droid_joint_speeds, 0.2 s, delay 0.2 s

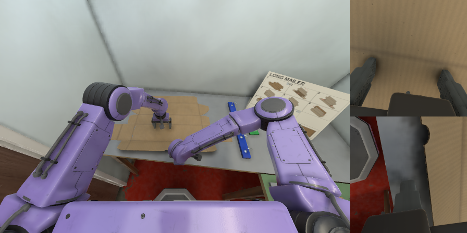R joints 93 18 59 122 -94 -80 46, 338 -21 36, 22 -1 -98, 98 -2 22, 0. L joints 111 -14 10 73 4 -44 33, 551 85 14, 0 0 -100, -3 -100 0, 94. Torso joints 780. Base. Head 0 53. Camera 121 0 688, 61 0 -79, 0 -100 0

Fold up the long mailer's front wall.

[0.00, 0.01, 0.00, 0.01, -0.01, 0.01, 0.00, 1.00, 0.00, -0.01, 0.00, 0.00, 0.00, -0.01, 0.01, 0.00, -0.001, 0.000, 0.000, 0.00, 0.00, 0.00]
